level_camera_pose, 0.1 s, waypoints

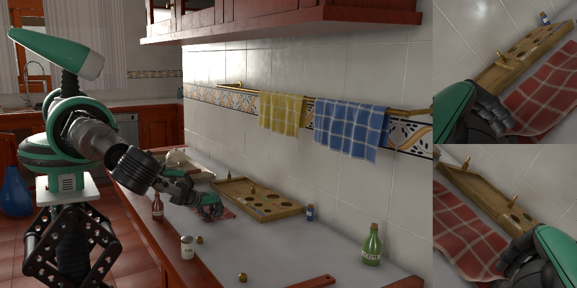R -27 566 1237, 20 92 33, 64 -38 67, 8, tips 16 34 125, 21 58 125, 4 57 125, -12 57 122, -28 58 109. L -129 559 1433, 39 92 -5, -92 38 -11, 6, tips 15 -36 124, 21 -56 125, 4 -58 125, -13 -57 122, -28 -58 109. Base. Camera 591, 0 23 97, 100 1 0
R493641559520592533564462567008t500500500i500500500m500500500r500500500l500500500 L468640608539592495408538489006t500500500i500500500m500500500r500500500l500500500 B500500500

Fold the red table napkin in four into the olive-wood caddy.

R493641559516595528566468568016t499495500i500507501m500508501r500508500l500507500 L468639608533594495406532489013t500505500i500493500m500495500r500493500l500493500 B501501500
